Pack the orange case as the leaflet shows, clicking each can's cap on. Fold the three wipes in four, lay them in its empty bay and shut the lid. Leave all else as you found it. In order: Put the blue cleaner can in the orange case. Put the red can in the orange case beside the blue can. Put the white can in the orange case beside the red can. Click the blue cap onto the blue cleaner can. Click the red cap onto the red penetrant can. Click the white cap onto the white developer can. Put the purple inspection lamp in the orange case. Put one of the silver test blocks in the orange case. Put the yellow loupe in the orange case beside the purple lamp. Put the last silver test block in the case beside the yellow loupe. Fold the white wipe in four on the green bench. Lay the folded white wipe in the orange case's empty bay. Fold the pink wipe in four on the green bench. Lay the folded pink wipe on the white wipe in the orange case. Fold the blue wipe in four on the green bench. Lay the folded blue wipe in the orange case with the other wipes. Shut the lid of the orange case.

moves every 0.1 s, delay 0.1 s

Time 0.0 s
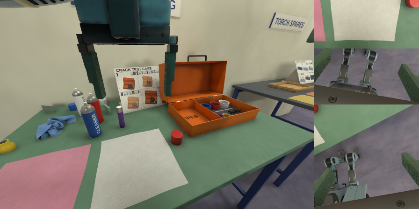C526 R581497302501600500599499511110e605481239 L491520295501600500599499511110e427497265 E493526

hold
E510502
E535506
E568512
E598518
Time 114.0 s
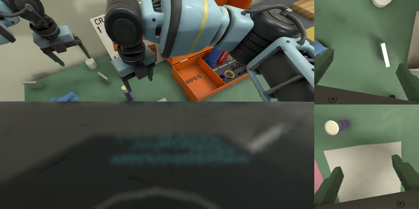C566 R483588310500600500585500553077e557542309 L408592348495599510591500541103e371532278 E500566

R474503501500498500500 L488520540504501501500e517508522
R475504501500498500500 L489522539503501502500
R475502502 L490518539504501501500
R480503502500499500500 L492516531503501501500
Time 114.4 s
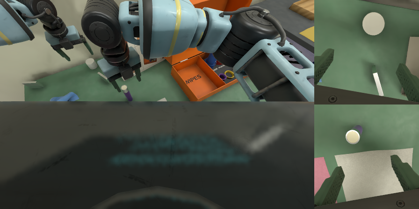C566 R472589311500600500583500556077e546542308 L403601365494599513592501539103e380536287 E500566

R485502501500499500497 L494510523502501501500
R492501500 L497505512
L500501504
hold
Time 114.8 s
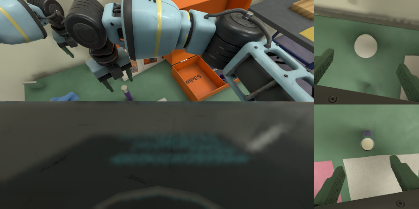C566 R467590312500600500582500557074e542542307 L400605373493599515592500538103e384538291 E500566

hold
hold
hold
R499505503500500500496 L499506500500500500497
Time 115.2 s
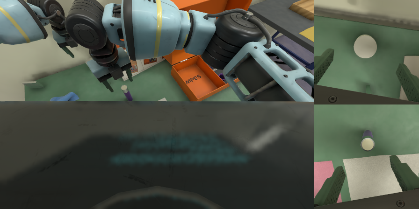C566 R467590312500600500583500557074e542542307 L400605373493599516592500538103e384538291 E500566

R498511506500500500487 L498513501
R497518509 L498521502501500500497
R497523510500500500495e498508499 L498525503
R497526509 L497528503500500500497
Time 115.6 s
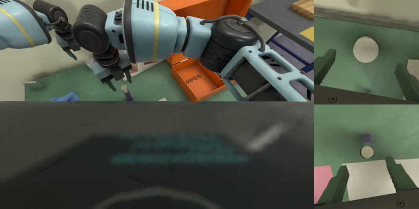C566 R466596315500600500583500556056e541545307 L400611374493598517592500538097e384541291 E500566

R498526506 L497527504
R499527503 L498527504500500500497
R499527501500499501496 L499526504
R499522500 L499522503500500500497
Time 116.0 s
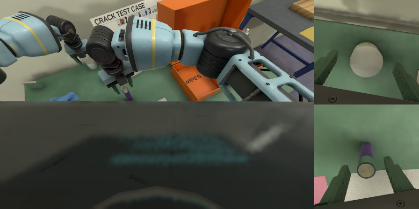C566 R466608317500600500582500557052e541550306 L398623375493598516592500538091e387547293 E500566

R500516500 L499515503
R500508500 L499508502501500500497
hold
L500500499500500500497
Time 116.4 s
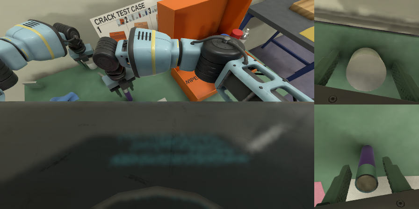C566 R466614317500600500582500557052e541554305 L398629377493598517592500538085e390551295 E500566

L500500499
L500500500500500500497
hold
L500500500500500500497
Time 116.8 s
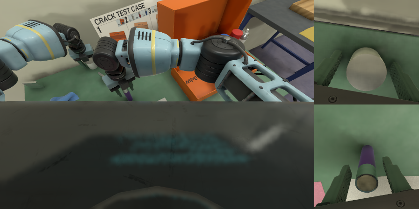C566 R466614317500600500582500557052e541554305 L398629376493598517592500538079e390551295 E500566

hold
L500500500500500500497
hold
L500500500500500500497
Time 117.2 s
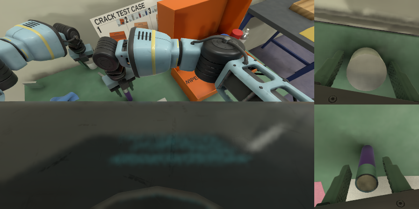C566 R466614317500600500582500557052e541554305 L398629376493598517592500538073e390551295 E500566

hold
L500500500500500500497
hold
L500500500500500500497
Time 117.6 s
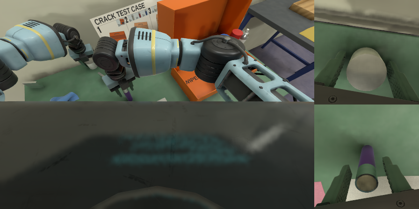C566 R466614317500600500582500557052e541554305 L398629376493598517592500538067e390551295 E500566

hold
L500500500500500500497
hold
L500500500500500500497
